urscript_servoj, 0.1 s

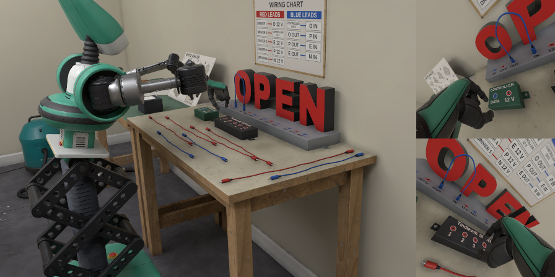R joints 108 25 -95 99 47 -85 85, 602 -28 122, 17 -9 -98, 97 -14 18, 12, tips 15 28 124, 15 66 125, 7 44 74, -10 40 66, -22 39 60. L joints 81 51 -62 109 37 -95 69, 595 242 120, 8 11 -99, -91 -41 -12, 11, tips 15 -28 124, 15 -65 125, 6 -44 74, -10 -40 66, -22 -39 59. Torso joints 177. Base. Camera -242 -1660 578, 40 86 -31, 89 -44 -6
servoj([1.8788, 0.4338, -1.6573, 1.7310, 0.8199, -1.4831, 1.4783]) # right
rq_move(223) # right
set_thumb([0.015, 0.028, 0.124]) # right
set_index([0.015, 0.066, 0.125]) # right
set_middle([0.007, 0.044, 0.074]) # right
set_ring([-0.010, 0.040, 0.066]) # right
set_little([-0.022, 0.039, 0.060]) # right
servoj([1.4071, 0.8841, -1.0887, 1.8977, 0.6390, -1.6580, 1.2027]) # left
rq_move(226) # left
set_thumb([0.015, -0.028, 0.124]) # left
set_index([0.015, -0.065, 0.125]) # left
set_middle([0.006, -0.044, 0.074]) # left
set_ring([-0.010, -0.040, 0.066]) # left
set_little([-0.022, -0.039, 0.059]) # left
set_torso([0.177])
set_base([0.000, 0.000, 0.0000])

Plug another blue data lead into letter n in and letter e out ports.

servoj([1.9089, 0.4351, -1.6973, 1.8167, 0.8241, -1.5822, 1.4083]) # right
rq_move(222) # right
set_thumb([0.015, 0.027, 0.124]) # right
set_middle([0.006, 0.044, 0.074]) # right
set_ring([-0.010, 0.040, 0.065]) # right
set_little([-0.021, 0.039, 0.060]) # right
servoj([1.4249, 0.8880, -1.1370, 1.9660, 0.6117, -1.7703, 1.1374]) # left
rq_move(225) # left
set_index([0.014, -0.065, 0.126]) # left
set_middle([0.006, -0.044, 0.075]) # left
set_little([-0.021, -0.039, 0.059]) # left
